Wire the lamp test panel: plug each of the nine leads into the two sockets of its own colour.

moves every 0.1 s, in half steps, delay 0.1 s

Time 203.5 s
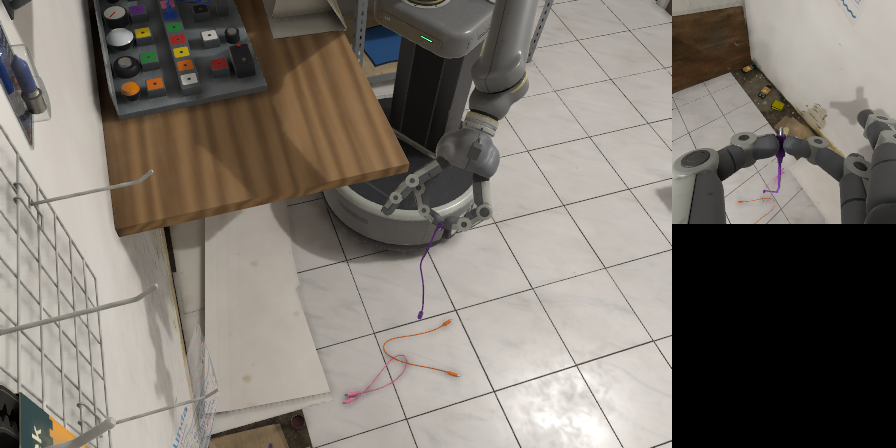C555 R551714394466564431408491538004t500482659i530594676m500509661r470595676e592623527

R498462501e500460500
R500458500e500460500
R500458500e500460500
R500460500e500460500
R500460500e500460500
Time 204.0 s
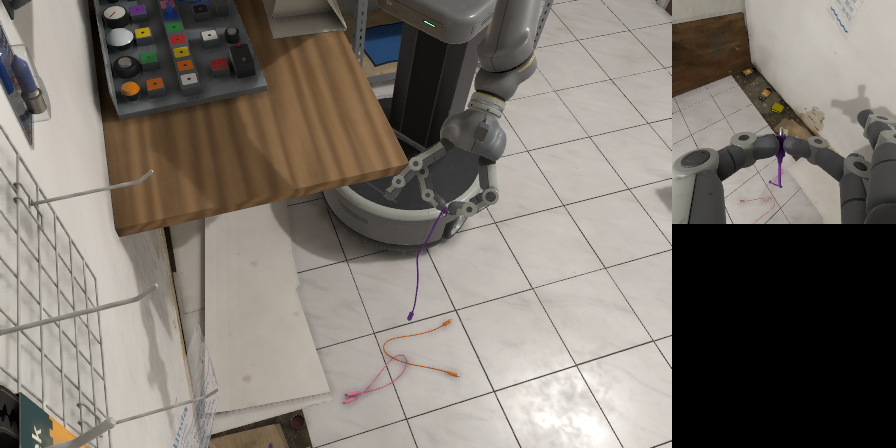C555 R550704394466564432408491538004t500482659i530594676m500509661r470595676e592614527

R500460500e500460500
R501460502e500460500
R499462503e500460500
R500466500e503462498
R500472500e504466495
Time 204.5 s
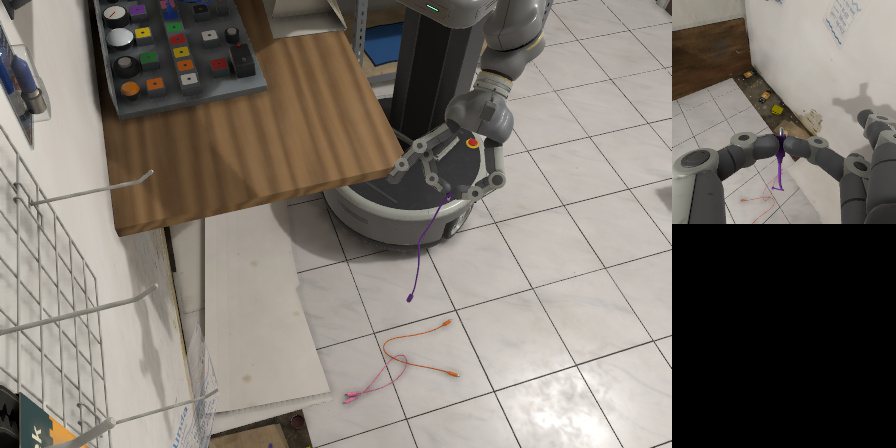C555 R550693394466564432408491538004t500482659i530594676m500509661r470595676e592601527

R500480500e503476498
R498486501e502486499
R500490500e498492501
R500494500
hold
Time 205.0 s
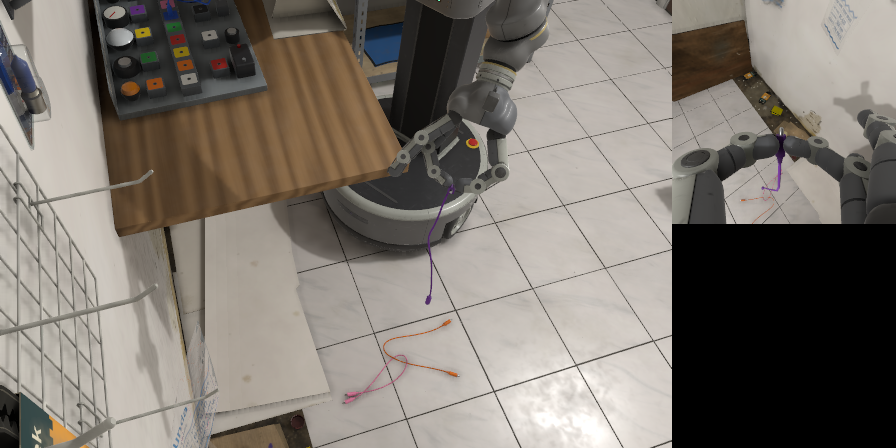C555 R551689394466564432408491538004t500482659i530594676m500509661r470595676e592597527

hold
hold
hold
hold
hold
